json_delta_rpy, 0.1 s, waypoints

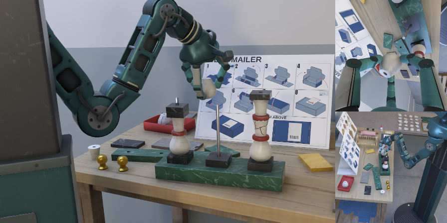R 213 -451 231, 35 -22 -91, 7 97 -21, 47, tips 0 -32 152, 27 15 151, -28 16 152. Base. Camera -714 -151 428, 95 -20 -25, -22 -97 -6

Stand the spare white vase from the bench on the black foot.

{"arm": {"position": {"x": -60.6, "y": -6.5, "z": 10.0}, "rotation": {"roll": -1.1, "pitch": -1.8, "yaw": -8.1}, "grip": 0.22, "thumb": {"thumb_x": 0.0, "thumb_y": 24.9, "thumb_z": -10.4}, "index": {"index_x": -32.0, "index_y": -16.0, "index_z": -17.0}, "middle": {"middle_x": 33.0, "middle_y": -18.5, "middle_z": -18.5}}, "base": {"forward": 0.3, "left": 0.0, "turn_left": 0.0}}
